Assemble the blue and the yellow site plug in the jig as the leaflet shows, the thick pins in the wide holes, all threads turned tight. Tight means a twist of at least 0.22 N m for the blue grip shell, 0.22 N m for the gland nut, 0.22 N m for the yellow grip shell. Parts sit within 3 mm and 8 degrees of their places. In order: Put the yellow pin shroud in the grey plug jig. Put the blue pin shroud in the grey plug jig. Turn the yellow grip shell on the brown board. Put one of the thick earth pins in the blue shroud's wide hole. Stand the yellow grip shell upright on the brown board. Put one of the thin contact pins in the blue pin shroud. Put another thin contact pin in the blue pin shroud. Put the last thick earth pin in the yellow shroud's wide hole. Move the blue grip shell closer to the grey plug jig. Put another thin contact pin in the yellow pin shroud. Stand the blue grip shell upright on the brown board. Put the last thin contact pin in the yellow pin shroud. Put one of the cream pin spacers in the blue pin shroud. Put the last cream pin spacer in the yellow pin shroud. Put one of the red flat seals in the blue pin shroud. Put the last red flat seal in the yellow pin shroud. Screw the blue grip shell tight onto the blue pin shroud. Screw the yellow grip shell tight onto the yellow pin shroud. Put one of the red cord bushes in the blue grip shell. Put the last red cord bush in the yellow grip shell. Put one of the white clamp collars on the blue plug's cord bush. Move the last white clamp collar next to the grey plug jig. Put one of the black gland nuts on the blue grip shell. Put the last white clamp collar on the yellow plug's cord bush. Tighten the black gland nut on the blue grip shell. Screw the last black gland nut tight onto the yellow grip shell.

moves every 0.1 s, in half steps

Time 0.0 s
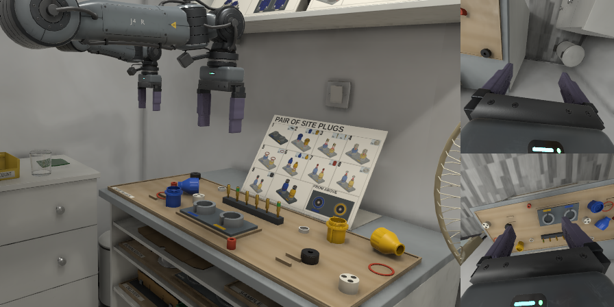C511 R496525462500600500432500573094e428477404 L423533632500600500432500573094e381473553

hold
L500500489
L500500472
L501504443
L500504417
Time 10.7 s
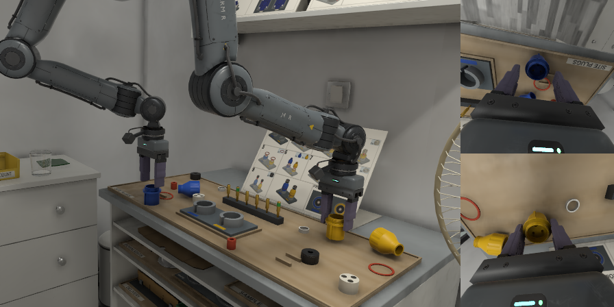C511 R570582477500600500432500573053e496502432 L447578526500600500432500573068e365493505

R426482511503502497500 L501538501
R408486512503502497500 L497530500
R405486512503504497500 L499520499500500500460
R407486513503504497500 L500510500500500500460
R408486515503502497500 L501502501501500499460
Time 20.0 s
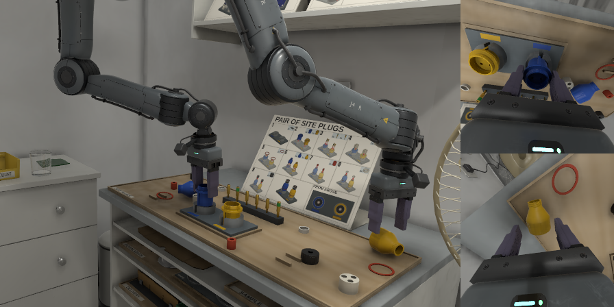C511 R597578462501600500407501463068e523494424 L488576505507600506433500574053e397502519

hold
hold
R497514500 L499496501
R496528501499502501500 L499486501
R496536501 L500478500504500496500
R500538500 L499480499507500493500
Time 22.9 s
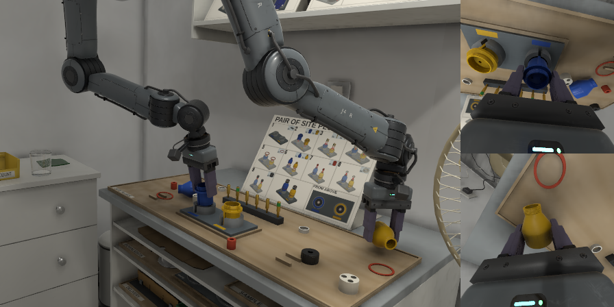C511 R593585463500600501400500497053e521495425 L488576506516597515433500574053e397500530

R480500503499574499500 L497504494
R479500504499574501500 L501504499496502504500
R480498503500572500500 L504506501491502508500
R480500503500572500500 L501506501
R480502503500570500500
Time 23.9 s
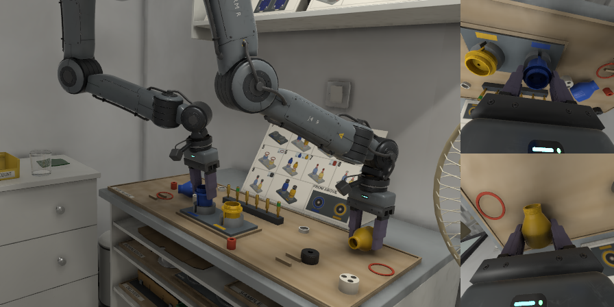C511 R585588464500600500441500581053e508499432 L488577506513599511434500575053e397501526

R500502500
hold
hold
R500500500500500500511 L503508500497498503500
L503516500496498504500
L503518500496500504500
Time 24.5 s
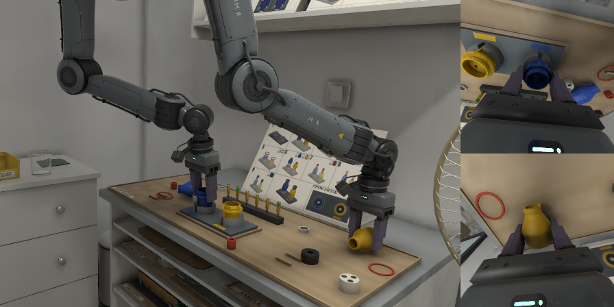C511 R585588464500600500441500581056e508499432 L488579506510599510433500574053e397502523

R500498500 L503518500496502504511
R500488500
R500474500503500497504
R501458501510500487500 L500500500
R503450503519500473500 L500498500
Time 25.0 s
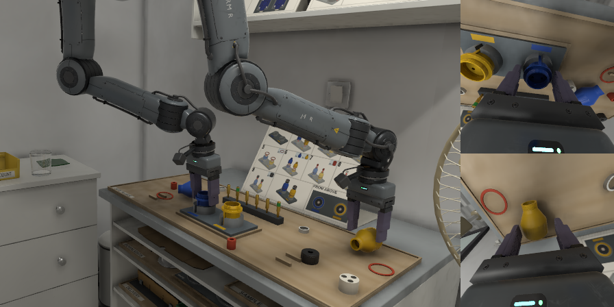C511 R586581465507600505441500581068e503501430 L488581506509599508434500575064e398502521

R503466503530500459500e398512499 L497488500
R504488501537500449500e390506513 L499470501
R503498500540500444500 L504446504
R504496499537500444500e424496494 L513430510499502501460
R503496500532500455500 L534442531496506504460
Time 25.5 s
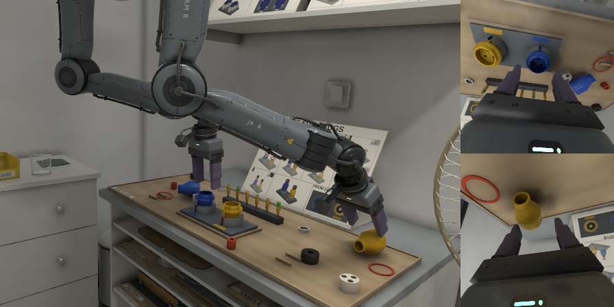C511 R586578465549579536441500581068e478502430 L490569508508599507435500576064e397502522

R501498501523500469500 L553468551496510507460
R503498503511500483500 L566488564496512507500
R500500500 L569498567494512508463
L564504563494512508500
L557508556496512507500
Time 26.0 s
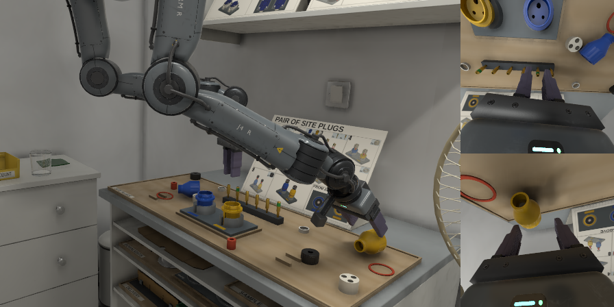C511 R587578465557571541441500581068e475501429 L507567525501600501444500583024e415502515

L538528539497508503500
L520546520499504501500
L506548506
L501538501
L500528500
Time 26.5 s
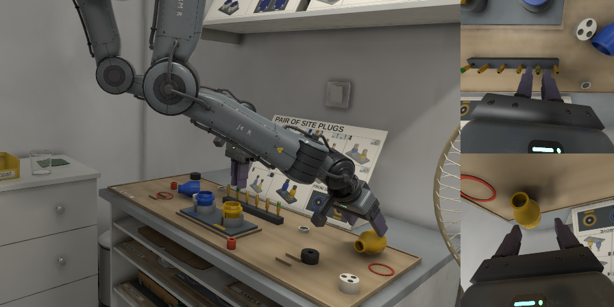C511 R586578465557571541441500581068e475501429 L511577529500600500446500584022e424500517

L499518501501500499478
L500508500
hold
L500500500
hold
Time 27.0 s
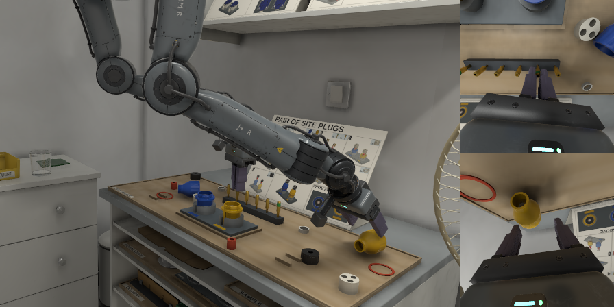C511 R586578465557571542441500581068e475501429 L511579529500600500446500584009e424500518

hold
hold
hold
R501486499500498500500 L500484500
R506478494500496500500 L499466499
R511504486500492500500 L489442489
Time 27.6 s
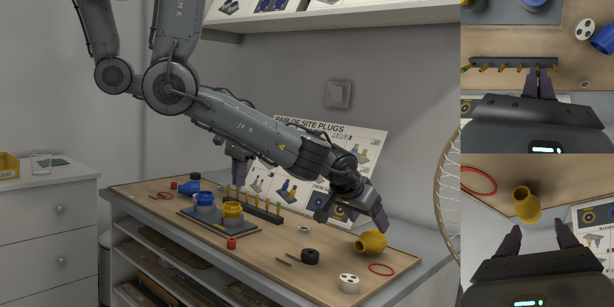C511 R587575464556571543439500579068e475501428 L511574529500600500446500584009e423500517

R516536482500488500500 L475426474
R511550486501490501500 L455432454
R504548496 L438450440
R497538500500500500500 L430460434
R497524500500500500460 L430466434
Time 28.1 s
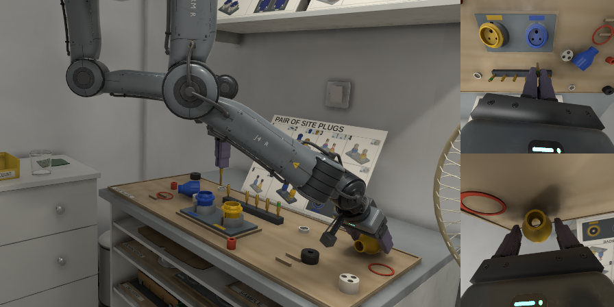C511 R589587462553571546435500576068e484502424 L496558515501600501446500584009e407502513

R500510500500500500460 L434480436499500501500
R501502499500500500460 L443500441
L465528464
R500500500 L487548487
R501500501500500500460 L497544497
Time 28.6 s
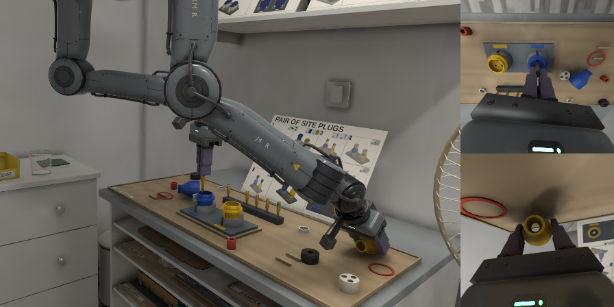C511 R589587462553571546435500576054e485503424 L486563505500600500446500584009e396502514

R500500500500500500490 L499530499
R500500500500500500490 L500520500
R500498500500500500490 L501514501
L501508501
R500500500
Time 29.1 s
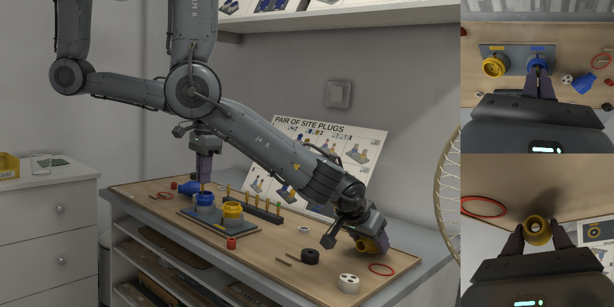C511 R589587462553571546435500576054e485502424 L486568505500600500446500584009e397502514

L500500500
hold
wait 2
R499488501497498503500 L500508500
R494478503491492508500 L500516500
R484484504479480521500 L500522500
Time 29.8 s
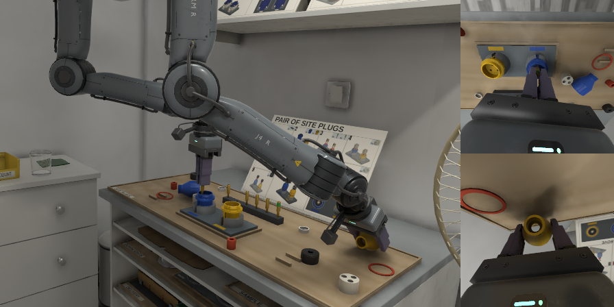C511 R589585462550574545433500574054e484502423 L486569505500600500446500584008e397502514

R479494504464466535500 L501526499
R477496503454460539500 L501524499
R477496500449460536500 L501518501500500500510
R473500498446460533500 L499510501500500500509
R476502498443458530500
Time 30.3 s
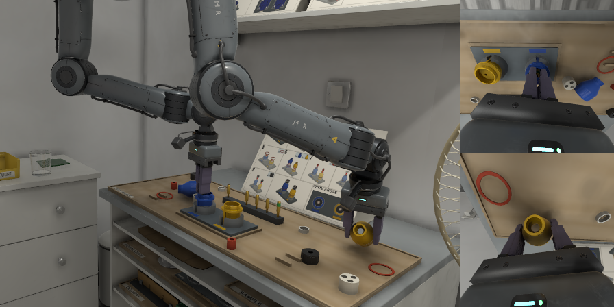C511 R582584463511598518411501546054e499502420 L486575504500600500446500584009e398502514

R480500497442458526500
R482500493442460521500 L501498501
R482502493439460515500 L501484504
R486502494438460511500 L507472513500498500504
R490502496438460505500 L525478543500492500500
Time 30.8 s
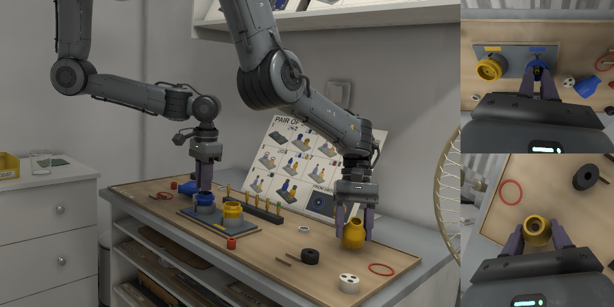C511 R577585462497593463400500508053e521496426 L487572506500600500446500584017e398502514

R492502494441460502500 L543492573500488500500
R496506496451468498500 L553504588500488500500
R497512500465476495500 L554510593500486500500
R499514501480486497500 L556512591500486500500
R500514500 L550514585500488500500
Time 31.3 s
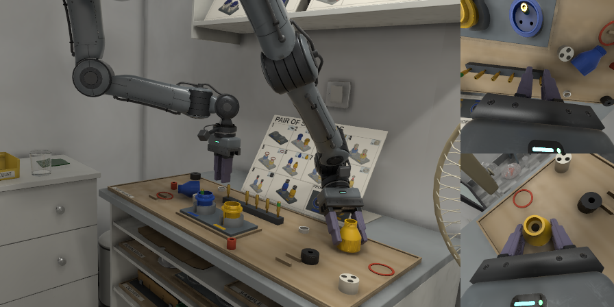C511 R576587461513570430402500482053e529488445 L500573529500600500436500577022e412502515

L535524558501490499500
L518532530
R497502500 L504530510
L501520501500500500478
L500510500
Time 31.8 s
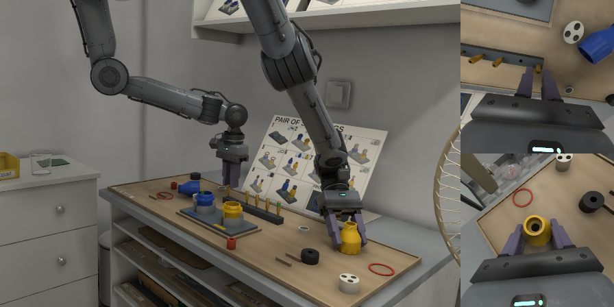C511 R576588460513570430402500482053e529487447 L505579537500600500432500574022e420501518

hold
hold
hold
hold
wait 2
R500500500500500500511 L500484500
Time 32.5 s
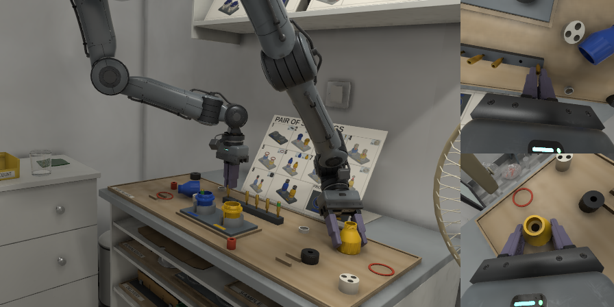C511 R576588460513570430402500482053e529487447 L505580537500600500432500574009e420501518

L497464497
L493440487
L488428479
R500500500e504494507 L490450484
Re510488516
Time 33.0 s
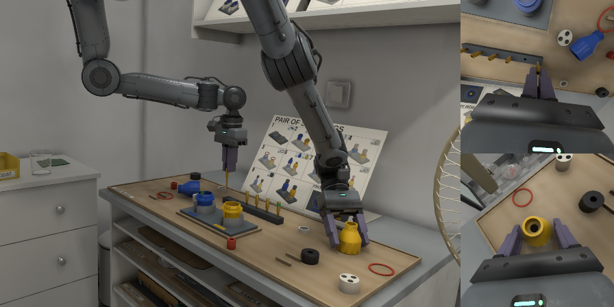C511 R576588460513570430402500482064e529487447 L503566534500600500432500574009e415502516

Re511484520 L500498500
R500500500e511482526
Re510480533
R500496500e510480530 L496496493
R499482501e514488503 L478480463
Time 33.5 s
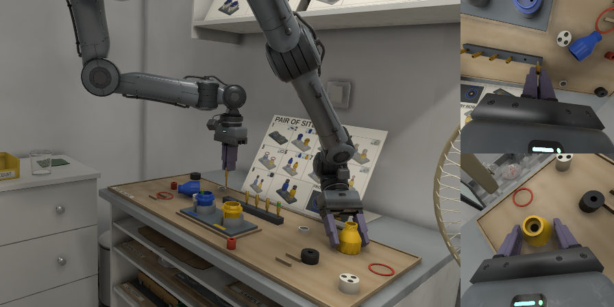C511 R576588461513570430402500481064e532482455 L503565534500600500432500574009e415502515

R497462500e520498472 L458464432
R496432496 L449460416
R497410500501504501460 L451466419
R496414507507510501460 L461482435
R494448506507510501460 L468498450
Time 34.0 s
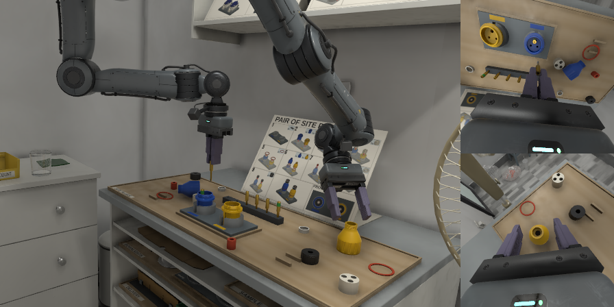C511 R575570462511573432401500484064e535484446 L491557514500600500432500574009e400502513

R496484501503506500500 L478504469
R499498499500502500461 L492502486
hold
hold
hold
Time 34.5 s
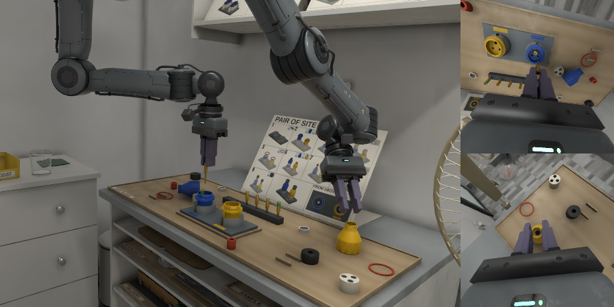C511 R574568462509574433401500487022e534484446 L489557510500600500432500574009e398502513

hold
R496502504501502499500
R477518522510512499500e486512494
R456534543521526499500e468526484 L499506501
R440532559535538496500e438546468 L499528501
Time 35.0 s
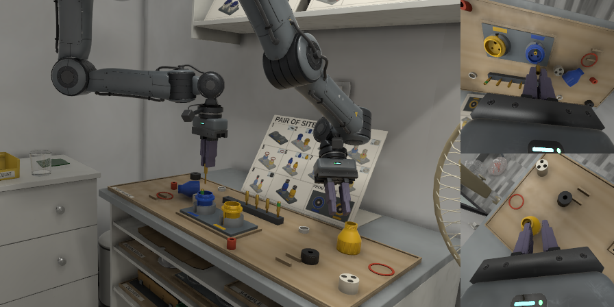C511 R568572469501581441400502500022e531487445 L489558510500600500432500574009e398502513

R438522563547548493500e414556455 L497548500
R443512556552554491500 L499544499
R450502549552554488500 L501530499
R460494542547550485500 L503518500
R470492532540544483500 L500514500
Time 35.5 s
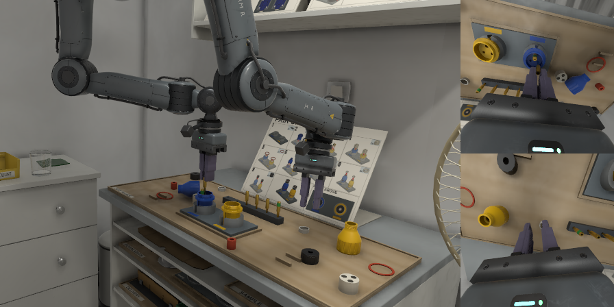C511 R554573483494599486412501548022e508499432 L488568510500600500432500574009e399502513

R481490521530534485500 L500508500
R489490514521524488500
R496494510513512493500
hold
R500502500500500500500
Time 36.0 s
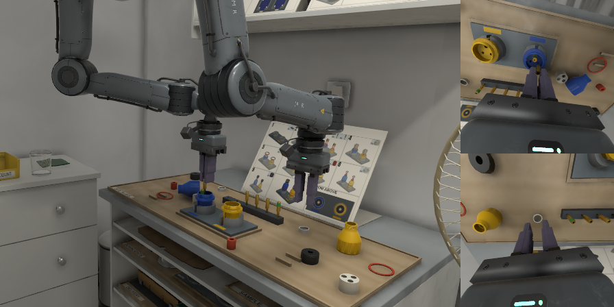C511 R552572485500600500420500561022e502501421 L489568510500600500432500574009e399502513

hold
L500502500
L500512500
L500524500
L500528500
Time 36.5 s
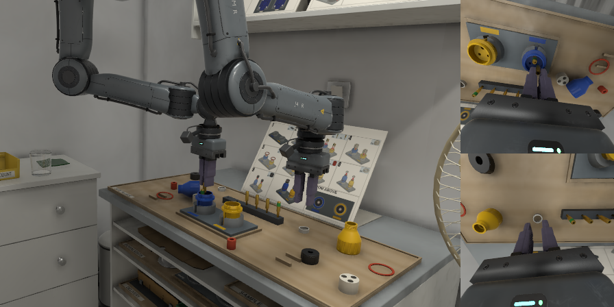C511 R552572485500600500420500561022e502501421 L488572510500600500432500574009e399502513

L501528501500498500510
L501516501500498500509
L500504500501500499500
hold
L500498500
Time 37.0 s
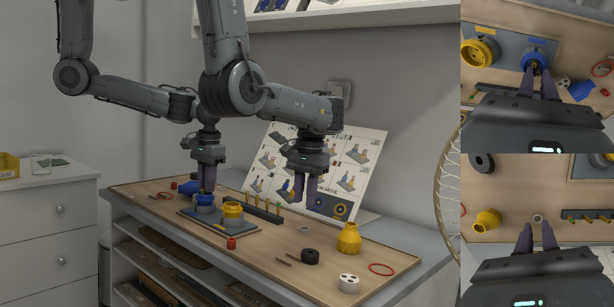C511 R552572485500600500420500560022e502501421 L488575510500600500432500573017e399502513

L504484501500504500500
L513470504500510500504
L539478515500534500500
L568492523500560500500
L583504531500574500500
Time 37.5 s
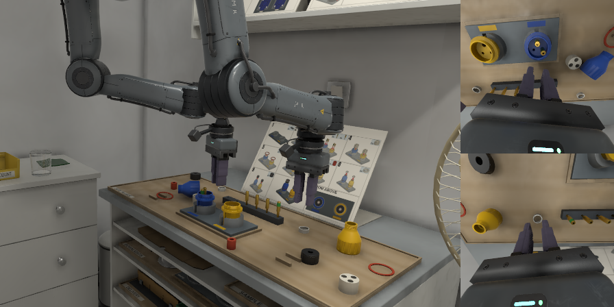C511 R552572485500600500420500560022e502501421 L499571514501600500460500591021e407502514

L589510534500580500500
L587514532500578500500e604480532
L582514529500572500500
L555522522500550500500
L527530510500524500500
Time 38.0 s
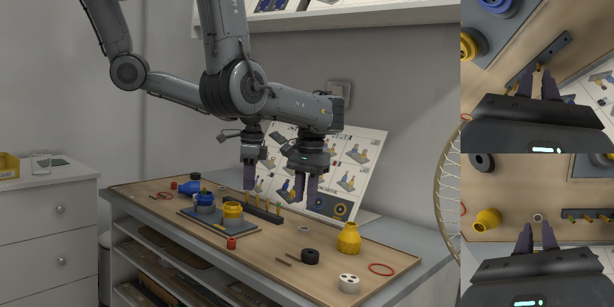C511 R552572485500600500420500561022e502501421 L519576521500600500519500598022e432497522

L506530503500508500500
L501522501499502499478
hold
hold
hold
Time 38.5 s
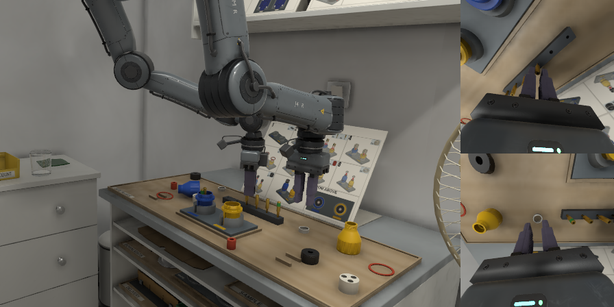C511 R552572485500600500420500560022e502501421 L519580522500600500521500598009e435496523

hold
hold
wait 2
L499484499
L494466497
L475448486
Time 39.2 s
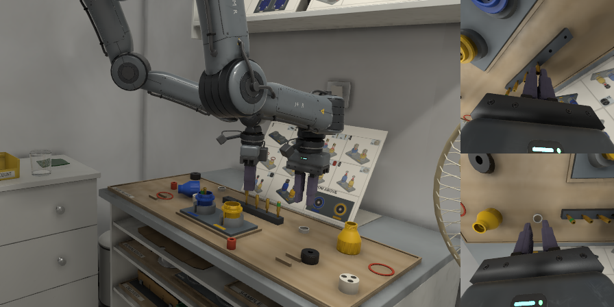C511 R552572485500600500420500560022e502501421 L518574521501600500521500598008e433497523

L451438470
L431444458
L421456454
L416462451
L417470452
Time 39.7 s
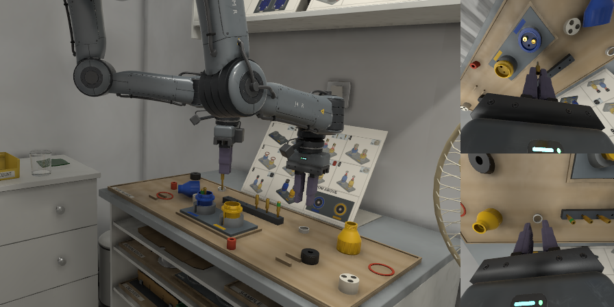C511 R552572485500600500420500560022e502501421 L498561509501600500521500598008e412502512

L441498465
L466528480
L487536493
L497528497
L500520500500500500500
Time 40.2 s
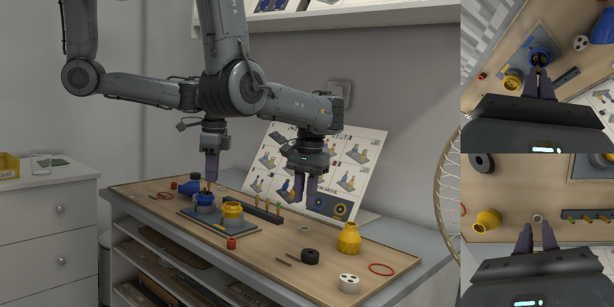C511 R552572485500600500420500560022e502501421 L492567505500600500521500598008e404502514

L500516500
hold
L500502500
hold
hold
R491500508 L500514500
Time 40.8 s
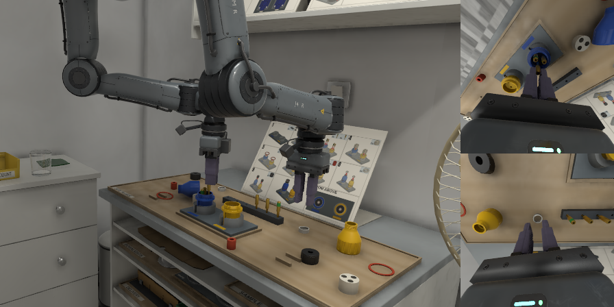C511 R552572485500600500420500561022e502501421 L492569505500600500521500598008e404502515

R481500521 L500526500
R466502539 L501528501
R453504552 L500526500500500500510
R448508556 L499516501
R453512549 L500506500
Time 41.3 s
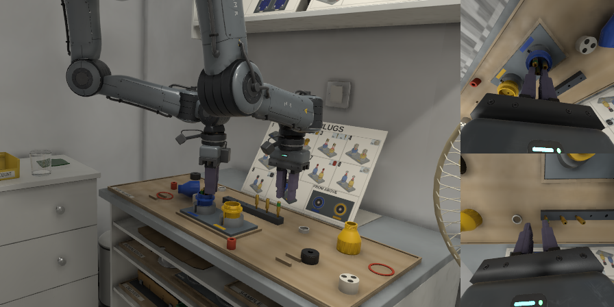C511 R540573497500600499420500560022e501501424 L492575505500600500521500598018e406502518

R471518531 L500502500
R491524511 L500498500
R500524500 L500486500
R500518500500500500478 L497474503500498500525
R500508500 L483466522500494500500
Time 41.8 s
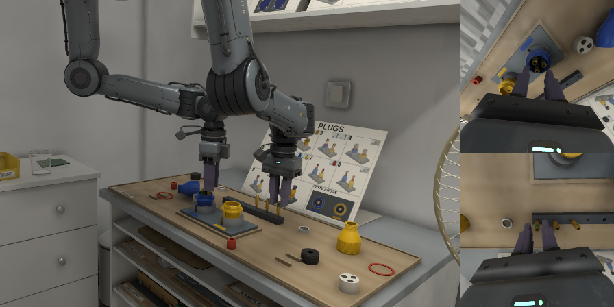C511 R538579500500600499420501561022e505500425 L491571506500600500520500598039e405502517

L468468545500488500500
L455484563500484500500
L447500572500482500500
L445508576501480501500
L445510576501480501500
